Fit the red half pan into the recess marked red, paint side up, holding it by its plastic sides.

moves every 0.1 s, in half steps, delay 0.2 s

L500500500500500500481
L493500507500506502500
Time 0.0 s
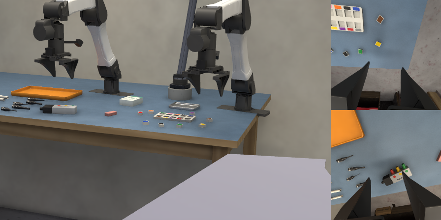C514 R409601763500600499588500453075 L541601694500600500589500454075

L478500518496516507500
L456504538493532513500
L426508563492550521500
L409512580491560525500
L403516587489562526500
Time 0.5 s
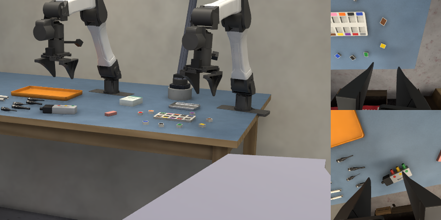C514 R409601763500600499588500453075 L536601699494600498581504442056

L400518590489564526500
L400520590489564526500
L401524588491564527500
L403530587491564525500
L403538585489564524500
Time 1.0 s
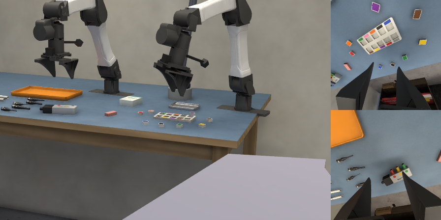C514 R409601763500600499588500453075 L511606721470595500536511407056

L404548583489564524500
L416552575491560525500
L435554560492554521500
L455546542493544517500
L473536525496530511500
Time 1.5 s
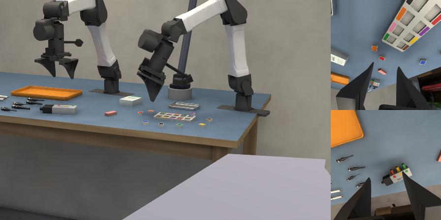C514 R409601763500600499588500453075 L491617739454588511487506401056

L485524515498518508500
L490516508499508504500
L495510505
hold
L498504502
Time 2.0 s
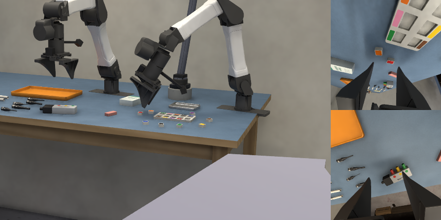C514 R409601763500600499588500453075 L487622743451586516473503404056

hold
L498502500
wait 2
L487508491
L478516485500502500479
L475520485500504500500
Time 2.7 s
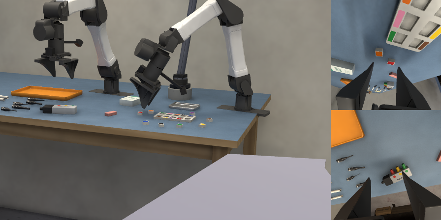C514 R409601763500600499588500453075 L487623743452586516473503404056

L476520489
L481516494
L486510499500502500500
L491504502
hold
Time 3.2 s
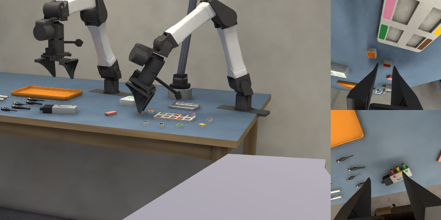C514 R409601763500600499588500453075 L483627741453586517472503404035

hold
hold
hold
L498502500
L498504500
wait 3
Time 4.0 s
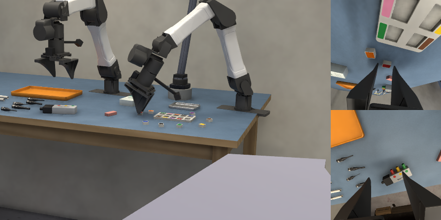C514 R409601763500600499588500453075 L482627741453587517471503404035

hold
hold
L498502502500500502480
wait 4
L500500500500500500496
hold
hold
L500490498
L505480495500498500500
L513464495500488500500
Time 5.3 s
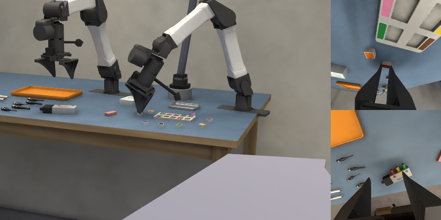C514 R409601763500600499588500453075 L482627740452586517472503404018

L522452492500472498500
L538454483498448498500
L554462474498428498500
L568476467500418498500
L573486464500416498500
